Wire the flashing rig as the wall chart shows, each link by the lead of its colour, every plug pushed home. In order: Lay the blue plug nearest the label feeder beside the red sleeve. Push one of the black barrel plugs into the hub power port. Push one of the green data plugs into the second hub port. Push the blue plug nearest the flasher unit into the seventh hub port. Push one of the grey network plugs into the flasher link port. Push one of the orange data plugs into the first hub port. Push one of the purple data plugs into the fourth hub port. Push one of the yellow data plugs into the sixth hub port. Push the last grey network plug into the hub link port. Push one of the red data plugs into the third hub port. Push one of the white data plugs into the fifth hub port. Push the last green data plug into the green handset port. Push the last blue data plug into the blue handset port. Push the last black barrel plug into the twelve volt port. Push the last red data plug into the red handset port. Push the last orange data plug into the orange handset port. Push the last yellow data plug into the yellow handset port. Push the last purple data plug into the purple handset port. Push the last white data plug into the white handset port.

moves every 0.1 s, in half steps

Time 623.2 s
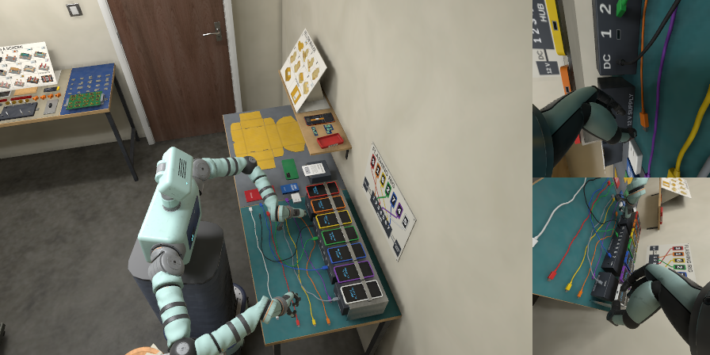C548 R516854398555582483530500596011t515523591i514556592m506537563e424812347 L526900543506576565400506502016t512481605i513440605m505464563e463845577

L501506502
hold
hold
hold
L499506503
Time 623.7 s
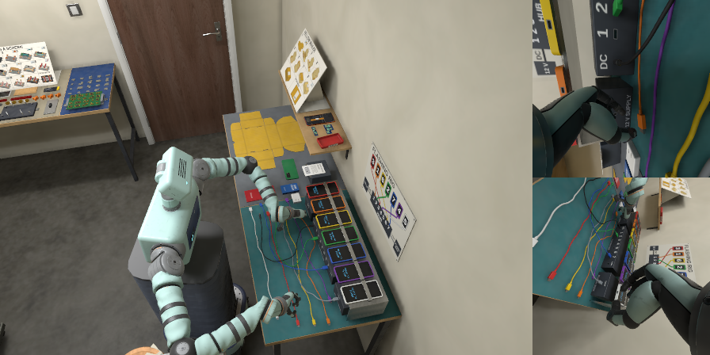C548 R516854398555582483530500596011t515523591i514556592m506537563e424812347 L526902543506576564400506503016t512481605i513440605m505464563e463844577

L499514504
L499520504500498500500
L498524505
L497520503
L499510503t500497500i500503500
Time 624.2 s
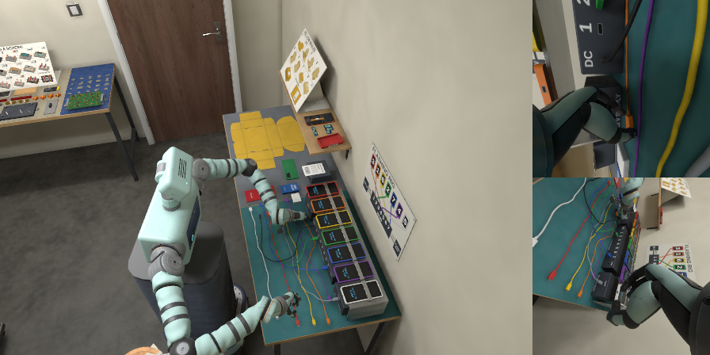C548 R516855398555582483530500596011t515523591i514556592m506537563e424812347 L526908544506576564400506502016t512481604i513440605m505464563e463846575

L498502501500500494500t500494500i500505500
L496500501499500490500i500505500
L497498503499500492500t502494500i500505500
Lt502494500i500506500
Lt502494500i500506500
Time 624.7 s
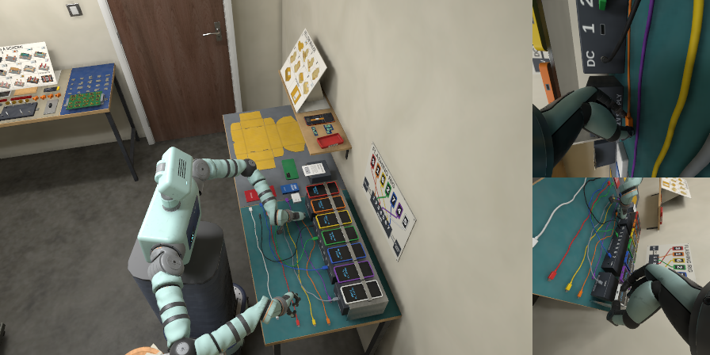C548 R516855398555582483530500596011t515523591i514556592m506537563e424813347 L526908544509576564401511501009t510477605i513447606m505464563e462847575

Lt502496499i500503499
L499498503t503492498i501506498m500500498
Lt503487496i502511496m500500497
Li502509497
Lt502493498i501504498m500500497
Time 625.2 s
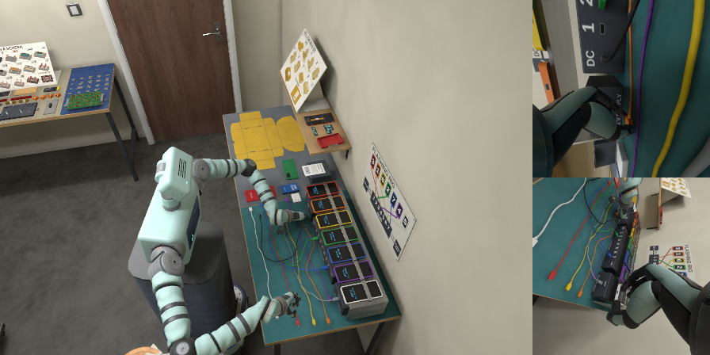C548 R516855398555582483530500596011t515523591i514556592m506537563e424812347 L526908544509576564401511501005t511474604i514449605m505464560e462847576

Lt502494499i500504499m500500497
L498494501t502494498i500505498
L498490501i501506498m500500497
L496486499500502500500t501493498i501507498
L488480496501504502500m500500497
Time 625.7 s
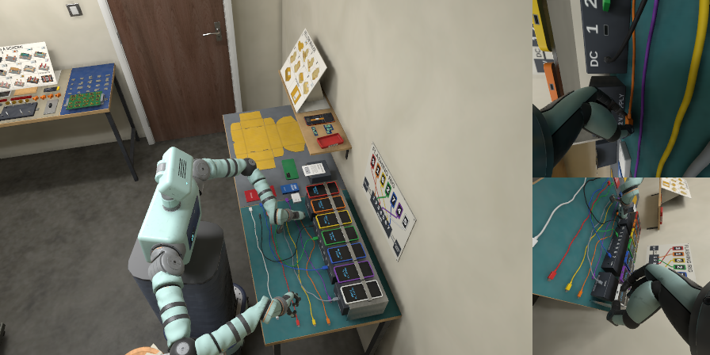C548 R516855398555582483530500596011t515523591i514556592m506537563e424812347 L526906544510576564401511503005t512474604i513449605m505463556e462847576

L473476489501508504500
L458474483499512504500e493490517
L440474475500516506500t501492498i501507498m500499499e490490520
L427476469501520508500t501490498i501509498m500499499e485496518
L427478462503526509500t502489497i502510497m500499499e486498515
